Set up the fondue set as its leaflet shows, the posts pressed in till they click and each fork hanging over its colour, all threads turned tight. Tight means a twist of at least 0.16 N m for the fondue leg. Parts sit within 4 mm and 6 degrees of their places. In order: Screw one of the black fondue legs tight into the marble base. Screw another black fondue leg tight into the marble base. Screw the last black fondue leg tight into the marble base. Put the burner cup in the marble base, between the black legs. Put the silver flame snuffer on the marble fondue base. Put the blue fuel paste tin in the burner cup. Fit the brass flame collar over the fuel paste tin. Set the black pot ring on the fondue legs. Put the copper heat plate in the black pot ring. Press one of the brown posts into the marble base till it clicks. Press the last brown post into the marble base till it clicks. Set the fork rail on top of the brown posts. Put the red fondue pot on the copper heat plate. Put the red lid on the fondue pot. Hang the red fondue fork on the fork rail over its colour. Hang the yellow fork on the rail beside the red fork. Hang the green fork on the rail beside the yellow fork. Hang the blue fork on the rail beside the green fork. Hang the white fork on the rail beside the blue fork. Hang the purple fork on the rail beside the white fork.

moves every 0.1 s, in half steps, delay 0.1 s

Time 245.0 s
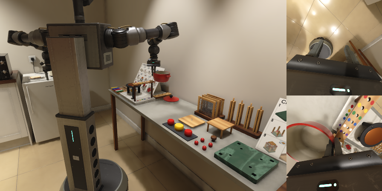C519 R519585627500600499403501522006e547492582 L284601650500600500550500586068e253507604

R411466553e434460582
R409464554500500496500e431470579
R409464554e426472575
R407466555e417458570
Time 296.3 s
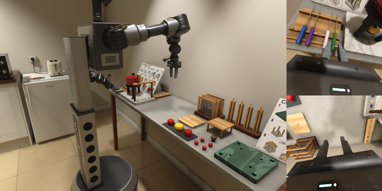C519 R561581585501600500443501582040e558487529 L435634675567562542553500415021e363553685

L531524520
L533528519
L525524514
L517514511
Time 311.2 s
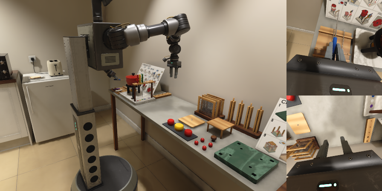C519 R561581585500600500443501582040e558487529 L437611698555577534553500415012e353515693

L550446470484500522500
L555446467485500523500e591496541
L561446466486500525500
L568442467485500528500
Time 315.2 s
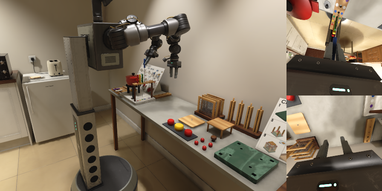C519 R561581585500600500443500582040e558487529 L504562620451579463559498419012e478478652

L500536500
L500542500
L500558500
L499576498
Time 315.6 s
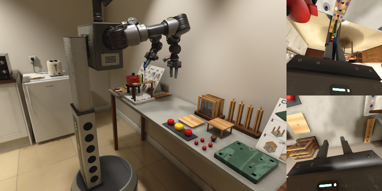C519 R561582585500600500443501582040e558487529 L505570620451579463559498419012e480485652

L502582499
L502580499
L500566500
L500550500
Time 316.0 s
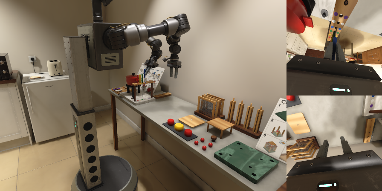C519 R562582585500600500443500582040e558487529 L505587620451579463559499419012e482497651

L500532500
L500520500
L500510500
hold
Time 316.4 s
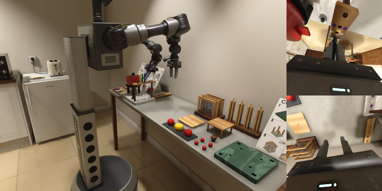C519 R561582585500600500443500582040e558487529 L505594620451579463559498419012e483501650

hold
hold
L498500501500500500510
L500500500500500500509
hold
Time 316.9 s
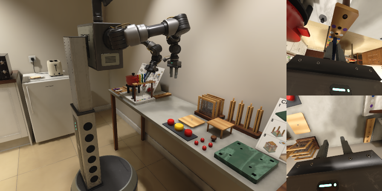C519 R561582585500600500443500582040e558487529 L505594620451579463559498419020e483501650

hold
L505488504
L518468513
L523450531
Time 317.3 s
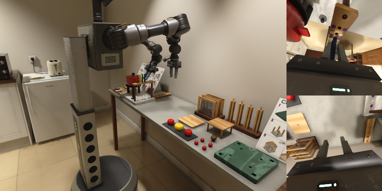C519 R561582585500600500443501582040e558487529 L506592620451579463559498419021e483499649

L516442553
L492448576
L459466595
L433484609
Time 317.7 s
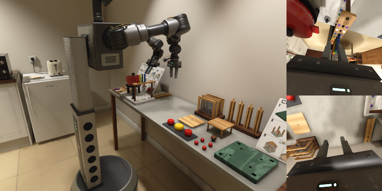C519 R562582584500600500443500582040e558487529 L507581633451579463559499419021e480490653

L420494611501500497500e441480587
L418504606508502489500e417486609
L418512606520502474500e383478626
L420518607530502462500e351484634
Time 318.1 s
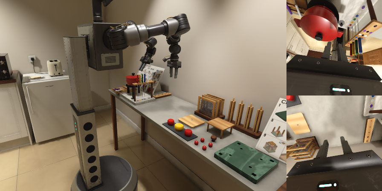C519 R562582585500600500443500582040e558487529 L490581656456583467558498419021e462486676

L421522604534502453500e333494621
L419528605538502447500e317514607
L421532600538502444500e306534587
L420538593538502447500e302554565
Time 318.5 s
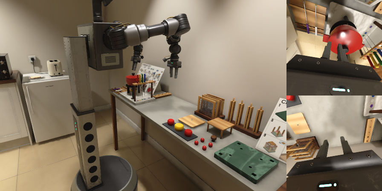C519 R561582585500600500443500582040e558487529 L473586678489599490557498418021e424488699

L418546590538502447500e292570543
L422550579535504446500e286590517
L423552569534502448500
L424552562531500452500
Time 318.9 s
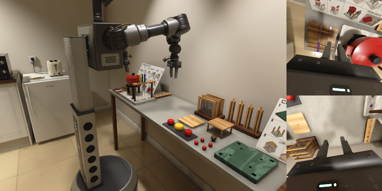C519 R562582585500600500443500582040e558487529 L457596696528595515554498416021e380505703

L435544548526500459500
L443542538524500465500
L450542535524502467500
L449542529522502468500
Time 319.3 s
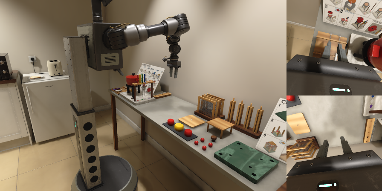C519 R561581585501600500443501582040e558487529 L443605705552579532554499416021e355513694

Re502500499 L446546521522502468500e486532489
L446546517522502468500e508548498
L438556494522502468500e525574500
L431568459519502472500
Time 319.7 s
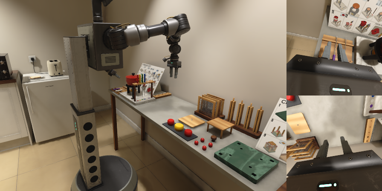C519 R561581585500600500443500582040e558487529 L433614709567561542553500415021e355521693

L444566419510502481500
L473552388e511608469
L497544382503500496500e493600456
L514544393e492596450
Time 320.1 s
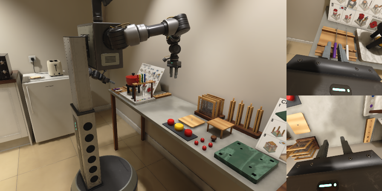C519 R561582585500600500443501582040e558487529 L423626692574551545552500415021e357542688

L526542424e495576455
L531536468500500500500e504548473
L526524498e509522491
L515510503
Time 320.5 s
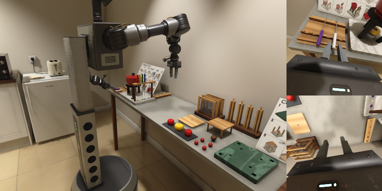C519 R561581585501600500443500582040e558487529 L429634680574550546552500415021e358554681

hold
hold
hold
L511508508
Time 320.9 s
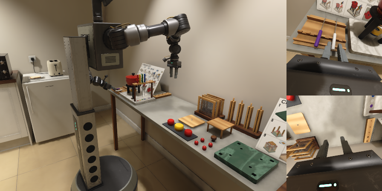C519 R561582585500600500443501582040e558487529 L430635680574550545552500415021e358554681

L524516517500498500500
L533522521
L535522520
L529518517
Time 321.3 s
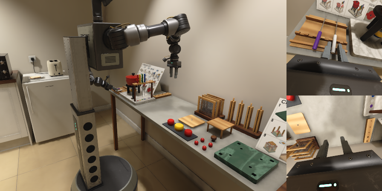C519 R561582585500600500443501582040e558487529 L435638683574550546553500415021e361557682

L520512512
L510508506
L503502501
hold
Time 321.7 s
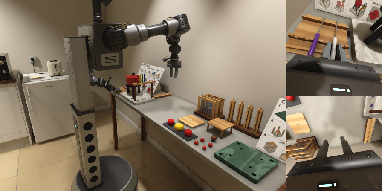C519 R561582585500600500443501582040e558487529 L439641686573550546553500415021e363558682

hold
L500500500500500500479
hold
hold
hold
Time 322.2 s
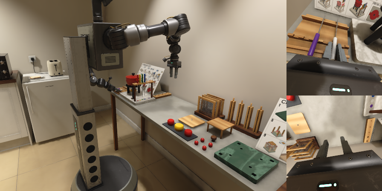C519 R561582585500600500443501582040e558487529 L439641686573550546553500415012e363558682

hold
hold
L500496500
L500474500
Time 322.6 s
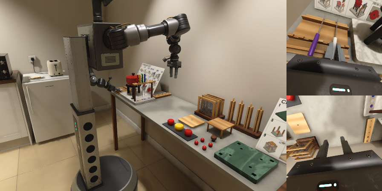C519 R561582585500600500443501582040e558487529 L439640686573550546553500415012e363558682

L500448500
L502424499499500503500
L505408502496500505500
L514394509490500512500
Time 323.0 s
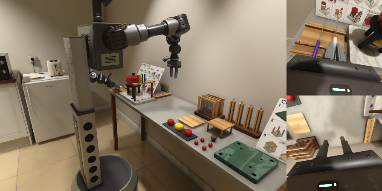C519 R561581585500600500443501582040e558487529 L439626686572552546553500415012e359547686

L523390513488500520500
L527414513488502520500
L529442512489502517500
L528456515489502517500
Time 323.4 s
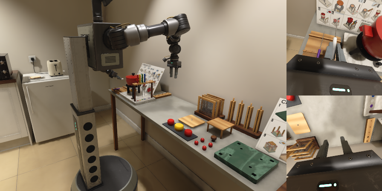C519 R561582585500600500443501582040e558487529 L444607689564565540553500415012e355527692

L526458516489500517500
L527462513489500517500
L531464511489500517500e530472518
L532468513490500519500e549484524
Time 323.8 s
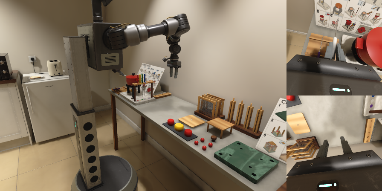C519 R561581585501600500443501582040e558487529 L451599691557575535553499415012e357518695

L534466514490500519500e564488528
L538466512490500519500e578488529
L554462508486500525500
L570452504482500530500
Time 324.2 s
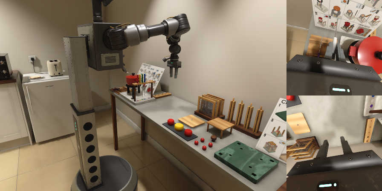C519 R561581585501600500443501582040e558487529 L460591694546584528553499415012e373515701

L580444490480500535500
Re500500500 L586442462479500538500e680430512
L586440435477500539500e683394493
L575442418477500539500e669384470
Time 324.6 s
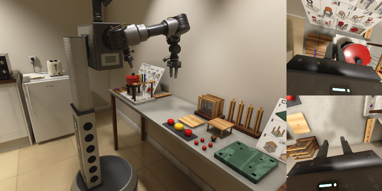C519 R562582585501600500443501582040e558487529 L477579688523596514553499415012e408501704

L566444405477500539500e659382446
L559448397478500536500e644388430
L555450393476500537500e633398413
L552450392476500537500e621418403
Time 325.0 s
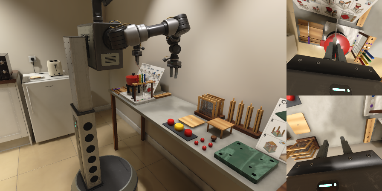C519 R561581585501600500443501582040e558487529 L490567667495600498553500415012e440477690

L549452391476500535500e611446402
L549452386476500535500e608468396
L550454388477500534500e605478385
L550456388479500533500e598486372
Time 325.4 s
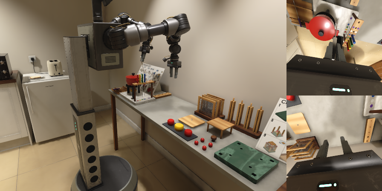C519 R561582585500600500443501582040e558487529 L501557644470594482554501416012e463469667

L548464394482500525500e581486374
L544480407489500514500
L530502437495500507500
L511526474
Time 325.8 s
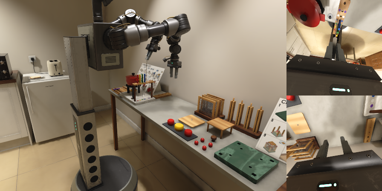C519 R562582584500600500443500582040e558487529 L511553624458587474553501415012e477468645

L500530500498500501500
L498516505
hold
hold
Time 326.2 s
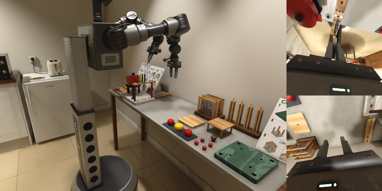C519 R561582585500600500443501582040e558487529 L511557625457586473553500415012e478471646

hold
hold
L497504499499498498500
L495508496501496497500
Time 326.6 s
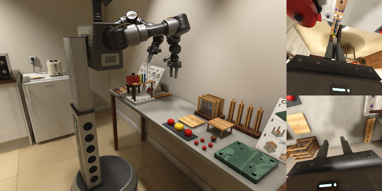C519 R562582585500600500443500582040e558487529 L511557624458587473554500416012e478471647

L495512496
L499514498
L499514498
L499514498
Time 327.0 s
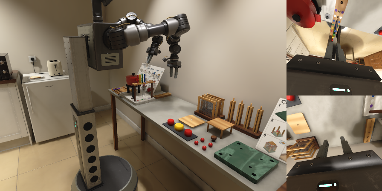C519 R561582585500600500443500582040e558487529 L510560623459587473555500416012e477473649

L500508500
hold
hold
hold
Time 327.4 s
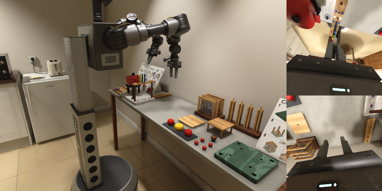C519 R561582585500600500443501582040e558487529 L510561623459587473555500416012e478474649

L499512498
L500526500
L500536500
L500540500
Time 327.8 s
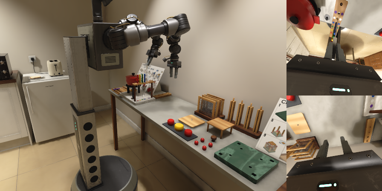C519 R561582585500600500443500582040e558487529 L510565623459587473555500416012e479477650

L500556500
L500574500
L499582498
L500580500
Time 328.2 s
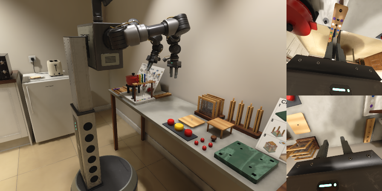C519 R561581585501600500443500582040e558487529 L510580623458587473555500416012e481488650

L502568499
L500550500
L500534500
L500522500
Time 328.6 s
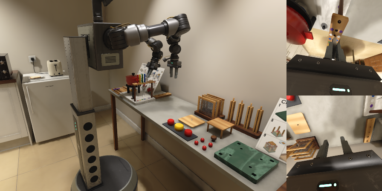C519 R562582585500600500443500582040e558487529 L510591623459587473555500416012e483496650

L499512498
hold
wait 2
L500500500500500500510
L500500500500500500509
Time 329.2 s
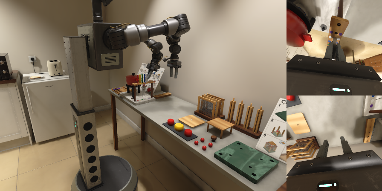C519 R561582585500600500443500582040e558487529 L510593623459587473555500416012e483498649

hold
hold
L501496502
L510478506
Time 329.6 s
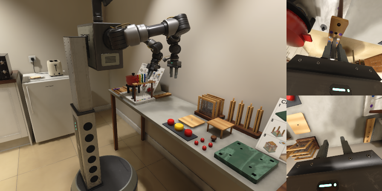C519 R561582585500600500443500582040e558487529 L510593623459587473555500416021e483498649

L521456514
L526438520
L525434530
L505438558
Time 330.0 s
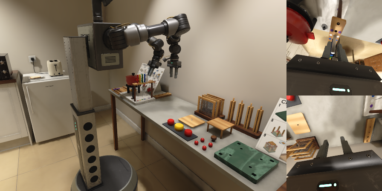C519 R561582585500600500443501582040e558487529 L515583626459587473555500416021e484490645

L483452588
L455478604
L436504606e453492583
L427522603503500494500
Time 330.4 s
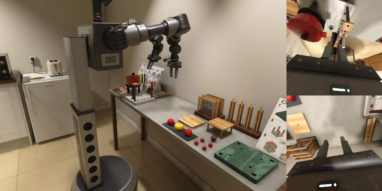C519 R562582585500600500443500582040e558487529 L509575645459587473555500416021e477484657

L426534601509500486500
L430540595518500475500e395506622
L432544594525500462500e369516629
L434548595529500456500e354528619
